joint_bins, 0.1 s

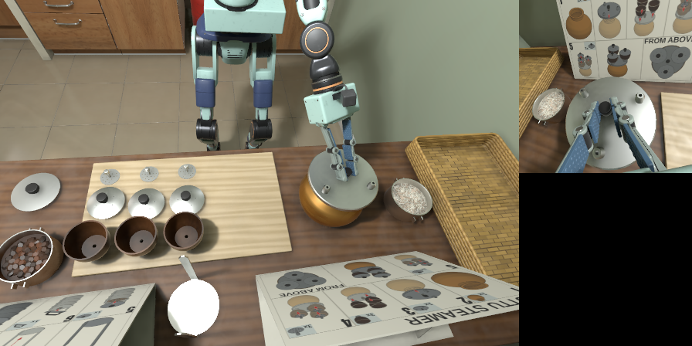R joints -12 38 6 99 121 5 50, 702 229 164, 64 31 -70, 43 -90 0, 20. Torso joints 378. Camera 1025 -44 684, -52 12 -85, 8 99 9

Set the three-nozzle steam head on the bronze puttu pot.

128 128 128 128 128 127 128 73 128
